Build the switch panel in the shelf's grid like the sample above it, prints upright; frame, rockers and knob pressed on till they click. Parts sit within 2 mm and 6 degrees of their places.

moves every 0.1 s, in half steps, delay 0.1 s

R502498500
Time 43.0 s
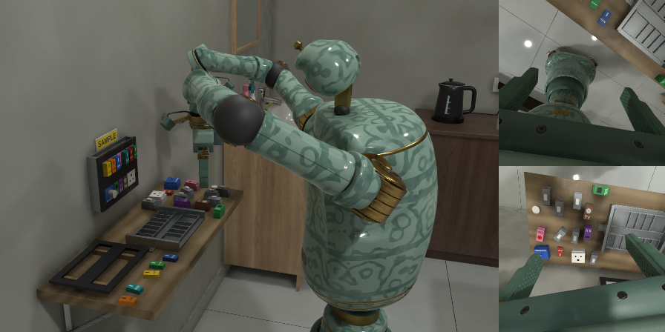C520 R467615637500600501510500400110e525576676 L475616543500600500489500599110e498561474

B502502501
L502498500 B506508503
R500500498 B511516505
L499500494 B516524507
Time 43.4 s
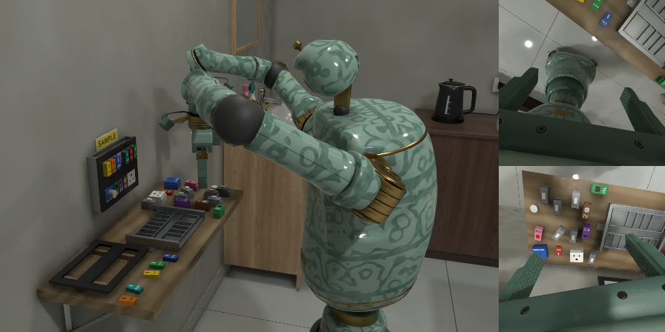C520 R465615635500600500510500401110e524576674 L474616541500600500489500599110e497561473

B520529508
B523532509
B523532510
B520529509
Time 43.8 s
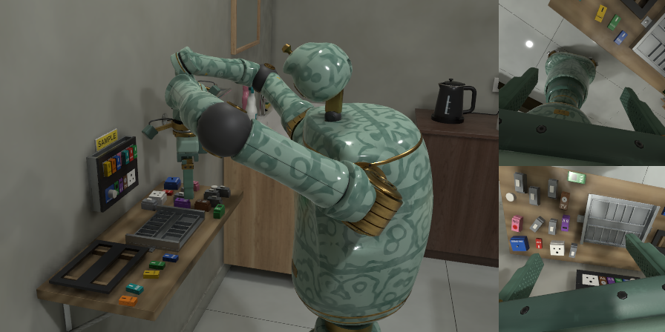C520 R456615618500600500513500401110e514576661 L466616524500600500486500599110e492561459

B517524507
B512518505
B507510503
hold
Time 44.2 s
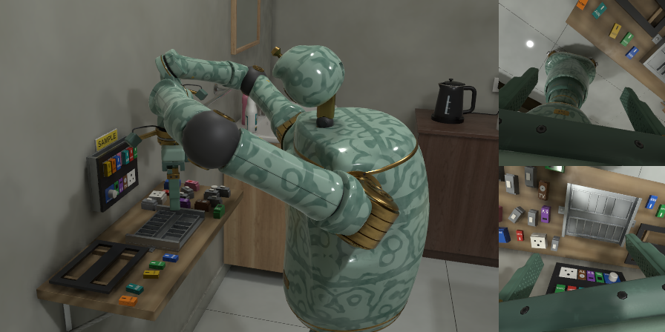C520 R448615605500600501515501401110e505576648 L461616512500600501484499599110e488561445

hold
hold
hold
hold
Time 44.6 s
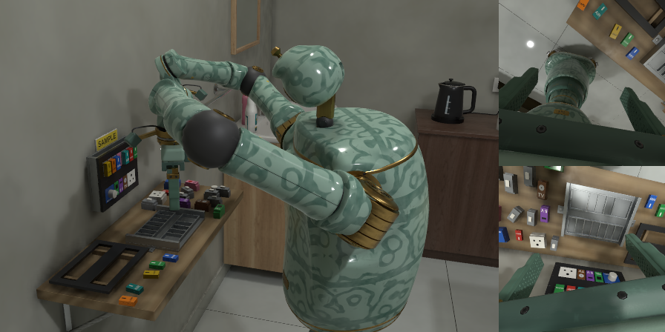C520 R449615606500600500515500401110e505576647 L461616512500600500484500599110e488561444

hold
hold
R501506508500492500491 L504498497
R501516520500480500483 L509500492
